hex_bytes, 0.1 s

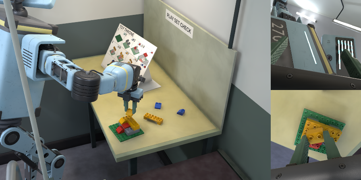R -22 888 1207, -1 100 0, 89 0 -45, 30. L -525 747 1593, 58 -57 -58, 12 -65 75, 110. Base. Camera 987, 0 54 84, 100 0 0

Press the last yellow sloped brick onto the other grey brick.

76E858819803806991FFF800800800800800800000800800800
